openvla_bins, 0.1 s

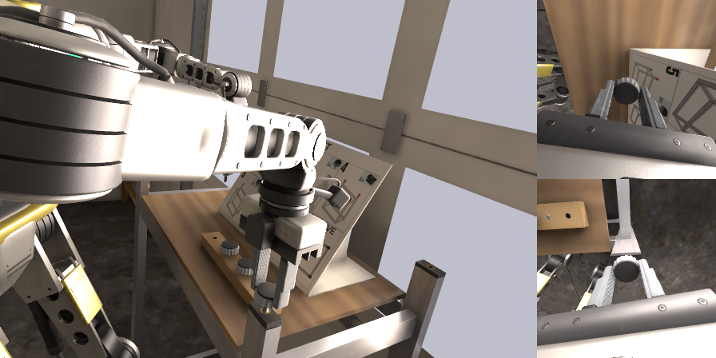R 2 151 504, -14 94 30, 65 32 -69, 37. L -109 -33 964, -14 94 30, 93 3 36, 37. Base. Camera 421, 14 -94 -30

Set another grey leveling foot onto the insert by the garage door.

128 128 128 128 128 128 1 130 119 144 130 110 122 63 128 128 128
